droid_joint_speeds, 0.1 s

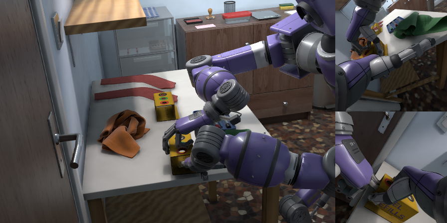R joints 110 35 -81 120 26 -106 95, 562 -108 822, 24 -10 -97, 89 -36 26, 39, tips 59 8 118, 20 35 73, 4 90 126, -13 92 121. L joints 100 20 -57 75 88 -82 -54, 564 6 766, 1 3 -100, 16 99 3, 66, tips 123 -19 41, 21 -42 64, 4 -159 94, -18 -150 91. Torso joints 262. Base. Camera 984 797 1432, -35 -83 -43, -90 43 -8

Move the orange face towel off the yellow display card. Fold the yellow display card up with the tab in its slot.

[0.00, 0.00, 0.00, 0.00, 0.00, 0.00, 0.00, 0.75, 0.000, 0.000, 0.000, 0.000, 0.000, 0.000, 0.000, 0.000, 0.000, 0.000, 0.000, 0.000, 0.00, 0.00, 0.00, 0.00, 0.00, 0.00, 0.00, 0.48, 0.000, 0.000, 0.000, 0.000, 0.000, 0.000, 0.000, 0.000, 0.000, 0.000, 0.000, 0.000, 0.000, 0.000, 0.000, 0.00]
